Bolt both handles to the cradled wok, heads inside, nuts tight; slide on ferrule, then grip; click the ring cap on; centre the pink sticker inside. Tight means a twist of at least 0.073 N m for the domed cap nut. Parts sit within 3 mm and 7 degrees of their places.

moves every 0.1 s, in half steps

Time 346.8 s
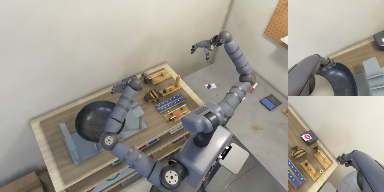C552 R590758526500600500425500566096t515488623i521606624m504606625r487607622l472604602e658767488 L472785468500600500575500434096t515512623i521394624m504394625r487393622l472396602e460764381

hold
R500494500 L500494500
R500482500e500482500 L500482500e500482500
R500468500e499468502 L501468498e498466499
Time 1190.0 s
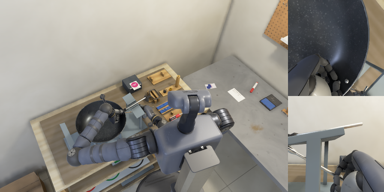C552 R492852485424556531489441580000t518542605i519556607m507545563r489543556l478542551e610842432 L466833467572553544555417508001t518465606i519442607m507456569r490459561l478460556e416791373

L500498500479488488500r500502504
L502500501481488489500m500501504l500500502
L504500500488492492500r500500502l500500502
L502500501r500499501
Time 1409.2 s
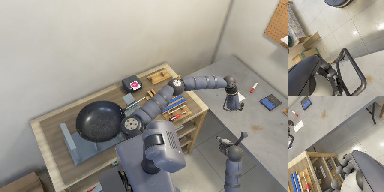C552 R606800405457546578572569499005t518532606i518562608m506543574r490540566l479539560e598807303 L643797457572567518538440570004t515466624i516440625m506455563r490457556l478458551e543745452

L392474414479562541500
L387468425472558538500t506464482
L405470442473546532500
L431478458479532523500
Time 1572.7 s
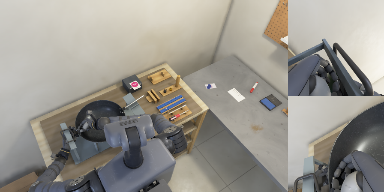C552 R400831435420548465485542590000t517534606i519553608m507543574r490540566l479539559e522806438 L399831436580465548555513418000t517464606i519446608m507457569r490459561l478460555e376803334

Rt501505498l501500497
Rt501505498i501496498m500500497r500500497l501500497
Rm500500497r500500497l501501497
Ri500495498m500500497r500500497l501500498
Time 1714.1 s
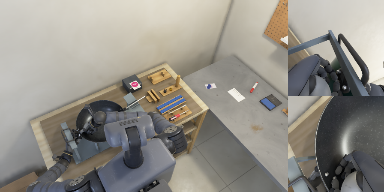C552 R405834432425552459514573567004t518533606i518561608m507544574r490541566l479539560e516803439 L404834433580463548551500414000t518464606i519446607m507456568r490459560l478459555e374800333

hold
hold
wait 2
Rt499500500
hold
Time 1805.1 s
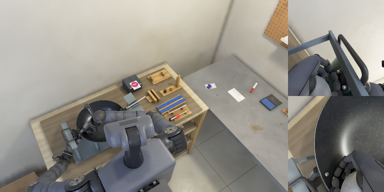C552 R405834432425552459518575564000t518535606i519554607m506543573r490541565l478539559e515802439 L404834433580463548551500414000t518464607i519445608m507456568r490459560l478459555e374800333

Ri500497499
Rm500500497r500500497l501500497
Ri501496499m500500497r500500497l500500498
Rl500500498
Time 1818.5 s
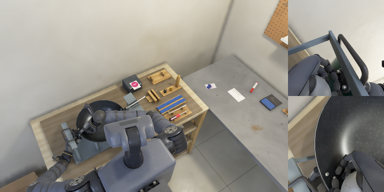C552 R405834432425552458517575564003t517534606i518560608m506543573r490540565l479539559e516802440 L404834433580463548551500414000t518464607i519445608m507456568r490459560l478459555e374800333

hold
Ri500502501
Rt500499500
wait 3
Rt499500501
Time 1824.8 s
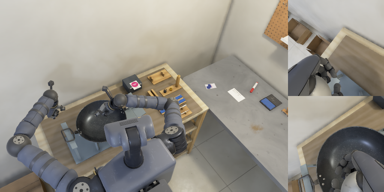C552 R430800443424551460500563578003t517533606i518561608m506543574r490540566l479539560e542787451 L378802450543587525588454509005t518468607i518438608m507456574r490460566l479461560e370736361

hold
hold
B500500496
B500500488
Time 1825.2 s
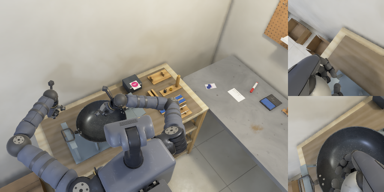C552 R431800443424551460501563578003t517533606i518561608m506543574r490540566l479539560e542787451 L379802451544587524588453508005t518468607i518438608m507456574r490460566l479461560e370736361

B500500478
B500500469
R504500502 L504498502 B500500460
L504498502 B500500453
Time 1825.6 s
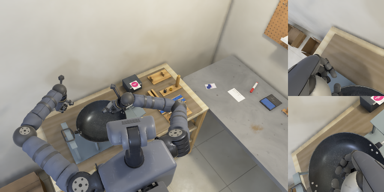C552 R443800450420551468509563578003t517533606i518561608m506543574r490540566l479539560e552787447 L391802462546587520588453499005t518468607i518438608m507456574r490460566l479461560e373736372

L504498502 B500500446
R502498501 B500500440
L502500501 B500500434
B500500429
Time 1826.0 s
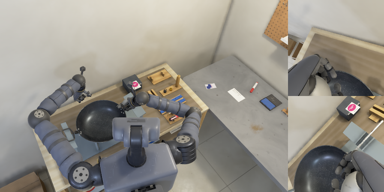C552 R465800458415551484523563574003t517533606i518561608m506543574r490540566l479539560e572787435 L418802480549587511587453483005t518468607i518438608m507456574r490460566l479461560e382736394

R503500499 B500500425
L503500499 B500500422
B500500419
B500500418
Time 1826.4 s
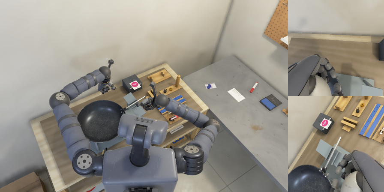C552 R496800461414551504540563567003t517533606i518561608m506543574r490540566l479539560e594787414 L455802494550587499580453463005t518468607i518438608m507456574r490460566l479461560e400736419

B500500418
B500500419
B500500420
B500500423
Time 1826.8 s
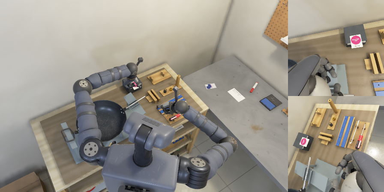C552 R528800458418551525555563555003t517533606i518561608m506543574r490540566l479539560e611787388 L496802499548587487569453444005t518468607i518438608m507456574r490460566l479461560e424736440

B500500427
B500500432
B500500438
B500500444
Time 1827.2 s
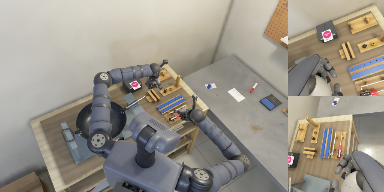C552 R552800449424551541565563543003t517533606i518561608m506543574r490540566l479539560e620787363 L529802496544587478556453432005t518468607i518438608m507456574r490460566l479461560e448736453

B500500451
R497500501 L497498501 B500500458
B500500466
L496500500 B500500475
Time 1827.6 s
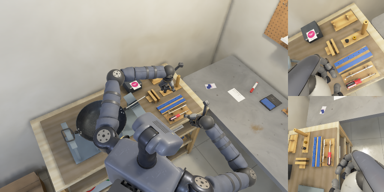C552 R565800441430551550570563535003t517533606i518561608m506543574r490540566l479539560e623787347 L548802491541587472548454425005t518468607i518438608m507456574r490460566l479461560e464736458

L496500500 B500500484
R497498503 L495500502
hold
R497500501
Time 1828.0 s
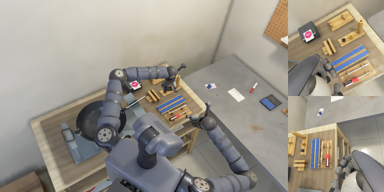C552 R567800441431551551570563533003t517533606i518561608m506543574r490540566l479539560e623787343 L551802490541587472546453424005t518468607i518438608m507456574r490460566l479461560e467736459

hold
hold
hold
L497520503
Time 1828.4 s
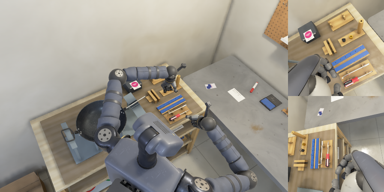C552 R567800440431551551570563534003t517533606i518561608m506543574r490540566l479539560e623787344 L551802490541587472546453424005t518468607i518438608m507456574r490460566l479461560e467736459

L493542506
L489568510500502500500
L486586511
L486596511500502500500e498546504
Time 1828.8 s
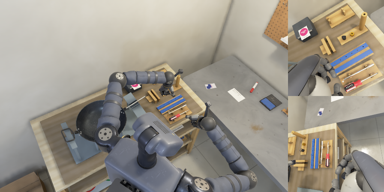C552 R567800441431551551570563533003t517533606i518561608m506543574r490540566l479539560e623787344 L548818492541587471545453424005t518468607i518438608m507456574r490460566l479461560e466743460

L485594513e505540502
L485592513500502500500
L486592511
L490590508501502498500
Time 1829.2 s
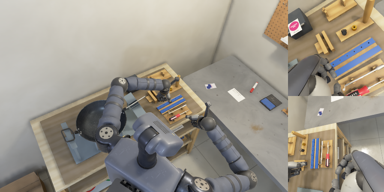C552 R567800440431551551570563534003t517533606i518561608m506543574r490540566l479539560e623787344 L545839495540586470544453424005t518468607i518438608m507456574r490460566l479461560e468754460

L496582505
L507570494e527534494
L517556488e532526492
L519540487e523526493
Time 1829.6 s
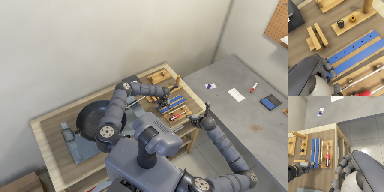C552 R567800441431551551570563534003t517533606i518561608m506543574r490540566l479539560e623787344 L547853494541586470543453423005t518468607i518438608m507456574r490460566l479461560e472762459

L514528489e518520495
L507516494
hold
hold
L498498499
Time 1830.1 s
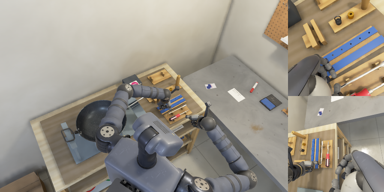C552 R567800441431551551570563534003t517533606i518561608m506543574r490540566l479539560e623787344 L549856493541586470543453423005t518468607i518438608m507456574r490460566l479461560e475765458

hold
L502506496
L507514494
L510522492
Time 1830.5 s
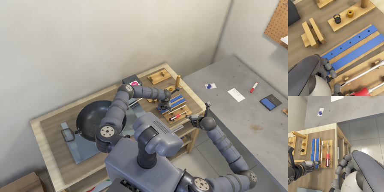C552 R567800441431551551570563534003t517533606i518561608m506543574r490540566l479539560e623787344 L549858492541586470544453423005t518468607i518438608m507456574r490460566l479461560e475766458

L511526490
L511524490500498500500
L508518493
L507514494
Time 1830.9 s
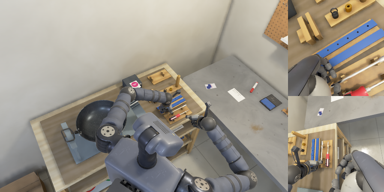C552 R567800440431551551570563533003t517533606i518561608m506543574r490540566l479539560e623787344 L551863490541586471544453424005t518468607i518438608m507456574r490460566l479461560e478769457

L506510496
L503508497
L501506498
hold
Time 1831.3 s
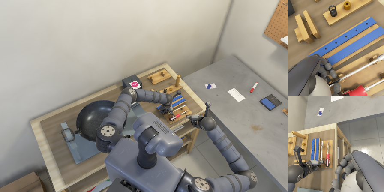C552 R567800441431551551570563534003t517533606i518561608m506543574r490540566l479539560e623787344 L552865490541586471544453424005t518468607i518438608m507456574r490460566l479461560e480771456

hold
hold
L501500498
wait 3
Lt499495500i500505500
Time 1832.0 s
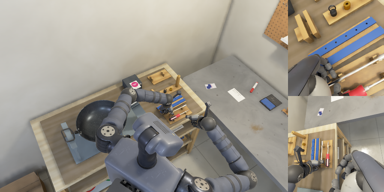C552 R567800441431551551570563534003t517533606i518561608m506543574r490540566l479539560e623787344 L552865489541586471544453424005t518468607i518439608m507456574r490460566l479461560e480771456

hold
Li501505500
Lt500503500i501506500
hold
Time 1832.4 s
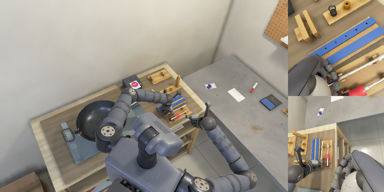C552 R567800440431551551570563534003t517533606i518561608m506543574r490540566l479539560e623787344 L552865489541586471544453424000t517465607i519445609m507456574r490460566l479461560e480771456

Lt501497497i501505497
Lt502482489i503515488m500500498r500499498l500499498
Lt505472479i506523478m500500497r500500497l501500497
Lt505472478i506525476m500500497r500500497l501500497
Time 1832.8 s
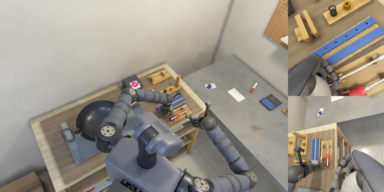C552 R567800441431551551570563534003t517533606i518561608m506543574r490540566l479539560e623787344 L552865490541586471544453424000t518462604i519448606m507456571r490460564l479461558e480771456

Lt505472479i507526477m500500497r500500497l501499497
Lm500500497r500500497l501500497
L500500500m500500497r500500497l500500498
Lt505473478i507526476m500500497r500500497l500500498
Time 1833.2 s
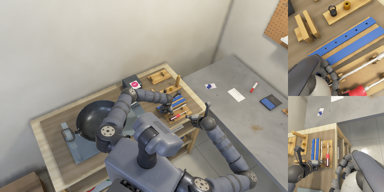C552 R567800440431551551570563534003t517533606i518561608m506543574r490540566l479539560e623787344 L552865490541586471544453424000t518461605i519447607m507456568r490460560l479461554e480771456

L500500500
L500496500m500500497r500499497l500499498
L500490500
L500484500
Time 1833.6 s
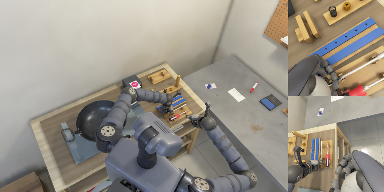C552 R567800441431551551570563533003t517533606i518561608m506543574r490540566l479539560e623787344 L552863489541586471544453424000t518461605i519447607m507456565r490459557l478460552e479770456

L500478500500500500500m500499498r500499499l500499499
L500468500
L500454500
L500438500r499499499e484456510
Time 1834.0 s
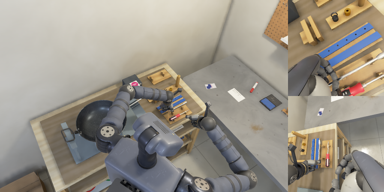C552 R567800441431551551570563534003t517533606i518561608m506543574r490540566l479539560e623787344 L552855490541586471544453424000t518461605i519447607m507455563r490458557l478459551e477766457

L500422500e486446511
L500412500
L500406500
L500404500
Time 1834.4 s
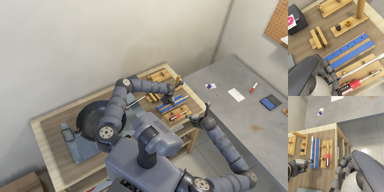C552 R567800440431551551570563534003t517533606i518561608m506543574r490540566l479539560e623787343 L552836490541587471544453424000t518461605i519447607m507455563r490458556l478459551e473755460

L500402500e481446503
L500402500e487446501
L500402500e487450499
L500402500e488452497
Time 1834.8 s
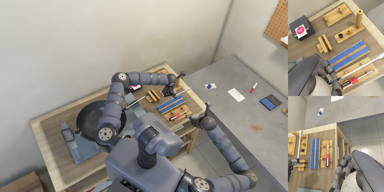C552 R567800441431551551570563534003t517533606i518561608m506543574r490540566l479539560e623787344 L552815490541586471545453424000t518461605i519447607m507455563r490458556l478459551e469743460

L500412500
L501432498
L503458499
hold
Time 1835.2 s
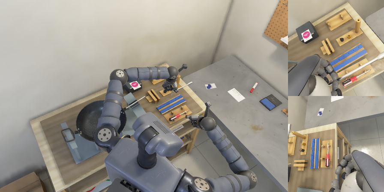C552 R567800440431551551570563534003t517533606i518561608m506543574r490540566l479539560e623787344 L553802490541586471544453424000t518461605i519447607m507455563r490458556l478459551e468737459

L500498500
hold
hold
B500500502
B500500508
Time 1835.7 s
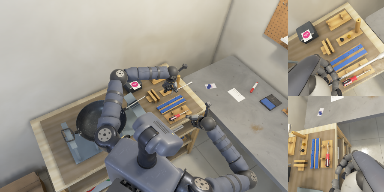C552 R567800441431551551570563534003t517533606i518561608m506543574r490540566l479539560e623787344 L552802490541586470544453424000t518461605i519447607m507455563r490458556l478459551e468737459

B500500517
B500500527
R495500502 L495498502 B500500535
B500500543
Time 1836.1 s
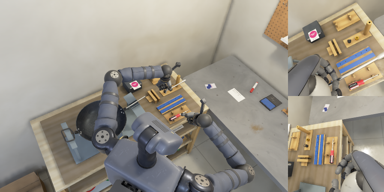C552 R559800445427551546568563539003t517533606i518561608m506543574r490540566l479539560e622787353 L541802493543587474550453427000t518461605i519447607m507455563r490458556l478459551e459737456

B500500551
L498500499 B500500558
B500500563
L497500501 B500500568
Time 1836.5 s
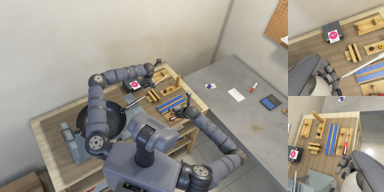C552 R539800454420551533560563550003t517533606i518561608m506543574r490540566l479539560e617787374 L513802498546587481562453437000t518461605i519447607m507455563r490458556l478459551e438737448

R497498501 B500500573
L498498499 B500500577
B500500580
R499500497 B500500581
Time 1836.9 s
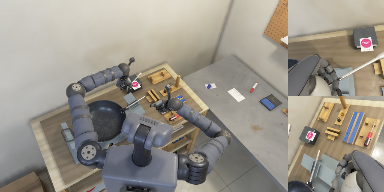C552 R509800461415551513547563562003t517533606i518561608m506543574r490540566l479539560e604787401 L474802498550586492574453452000t518461605i519447607m507455563r490458556l478459551e413737432

L499498497 B500500582
B500500581
B500500580
B500500577
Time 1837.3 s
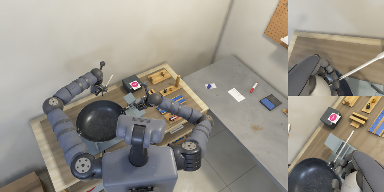C552 R478800460414551492531563572003t517533606i518561608m506543574r490540566l479539560e584787425 L434802487550586505584453472000t518461605i519447607m507455563r490458556l478459551e391737408

B500500574
B500500570
B500500565
B500500558
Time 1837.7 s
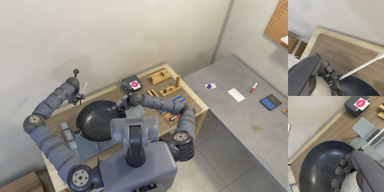C552 R451800453418551474515563577003t517533606i518561608m506543574r490540566l479539560e562787441 L403802470548586515588453491000t518461605i519447607m507455563r490458556l478459551e378737384

L502500501 B500500551
B500500544
R504498502 L504498502 B500500536
B500500528
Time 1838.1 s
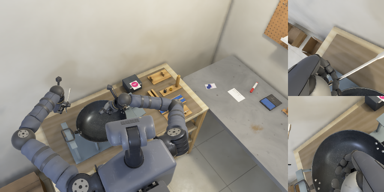C552 R435800446422551463504563578003t517533606i518561608m506543574r490540566l479539560e547787449 L385802456545586522588453503000t518461605i519447607m507455563r490458556l478459551e372737367

B500500519
B500500510
R504500502 L504500502
hold
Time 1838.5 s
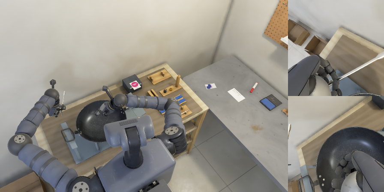C552 R431800443424551460501563578003t517533606i518561608m506543574r490540566l479539560e543787451 L380802452545586524588453506000t518461605i519447607m507455563r490458556l478459551e371737363

hold
L500498500
hold
hold
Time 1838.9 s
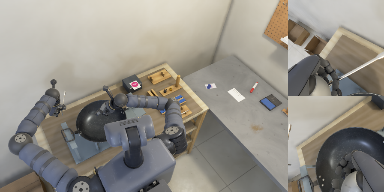C552 R431800444424551460501563578003t517533606i518561608m506543574r490540566l479539560e543787451 L381802452545586523588453506000t518461605i519447607m507455563r490458556l478459551e371737363

R492510499502500501500 L479522488505504494500
R484522497504498502500 L456546476510508487500
R470536493506498501500 L427574458519514482500
R460546491509498500500 L407590447526522481500
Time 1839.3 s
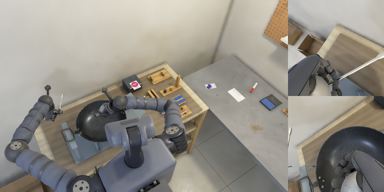C552 R428804443424551461500561580003t517533606i518561608m506543574r490540566l479539560e541789450 L373811448553581527584446497000t518461605i519447607m507455563r490458556l478459551e365744354

R458550490509498500500 L399596437530530487500e462572404
R460550491508498501500 L404588435533538495500e474566412
R464548493509498504500 L417576436533546504500e485564427
R466550493510498502500 L431566438530552511500
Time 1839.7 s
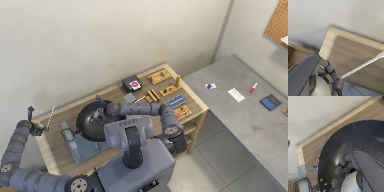C552 R419815441424553463498555583003t517533606i518561608m506543574r490540566l479539560e534795447 L353830434565571527575446462000t518461605i519447607m507455563r490458556l478459551e359759336

R464548493508500501500 L447560441525556513500
R464544493506500501500 L462556443518560513500
R467536490506498501500 L479556444518562508500
R474526488e475510491 L496556446516560503500
